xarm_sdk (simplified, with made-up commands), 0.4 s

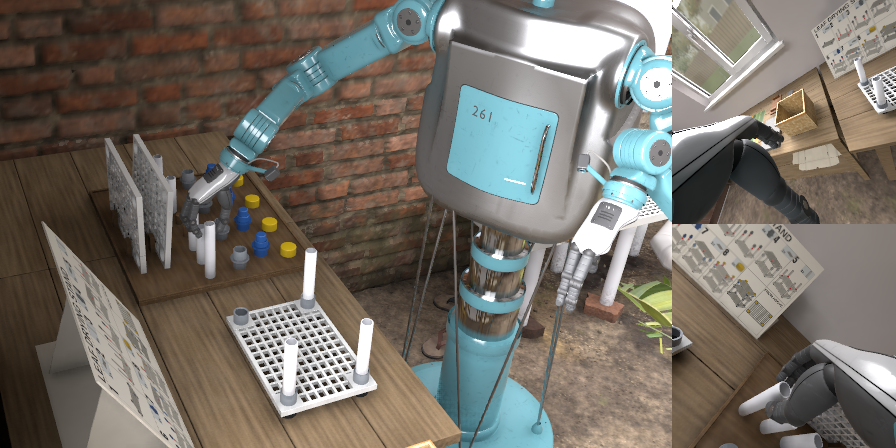R 444 -451 128, 0 0 -100, 88 -47 0, 30, tips 15 25 124, 21 70 125, 4 69 125. L 387 272 310, 0 0 -100, -100 0 0, 96, tips 15 12 123, 21 -106 124, 4 -106 125. Base. Camera 1481 524 1037, -71 -46 -53, -58 81 7
right.set_servo_cartesian([444.2, -450.8, 128.2, 180.0, 0.2, 62.1])
right.set_gripper_position(263)
right.move_thumb(15.1, 24.5, 124.4)
right.move_index(20.7, 69.6, 125.0)
right.move_middle(4.2, 68.7, 125.3)
left.set_servo_cartesian([386.8, 271.9, 309.6, 180.0, 0.0, -90.0])
left.set_gripper_position(850)
left.move_thumb(15.1, 12.0, 123.1)
left.move_index(21.2, -105.7, 124.2)
left.move_middle(4.1, -106.2, 125.3)
base.move(0.0, 0.0, 0.0)

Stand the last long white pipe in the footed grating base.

right.set_servo_cartesian([444.0, -450.6, 100.1, 179.9, 0.2, 62.0])
right.set_gripper_position(141)
right.move_thumb(15.2, 31.8, 124.5)
right.move_index(20.7, 64.4, 125.0)
right.move_middle(4.2, 60.3, 125.4)
base.move(0.0, -0.1, 0.0)
